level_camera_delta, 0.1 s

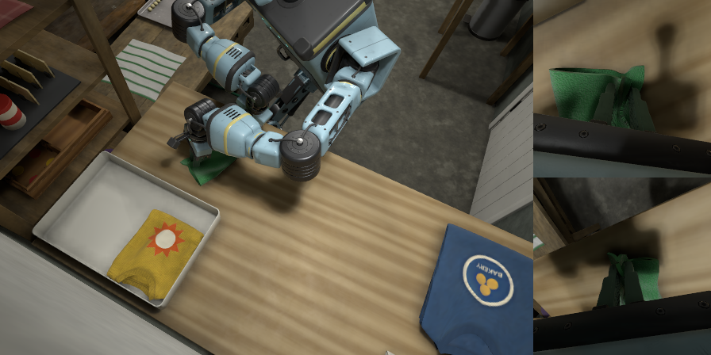R -26 955 703, -24 96 17, 75 29 -59, 8. L -187 971 564, -21 97 -13, -44 2 90, 20. Base. Camera 991, 4 89 46, 100 -4 0

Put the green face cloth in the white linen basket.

R500500500500500500497 L502502496500500499492 B500500500
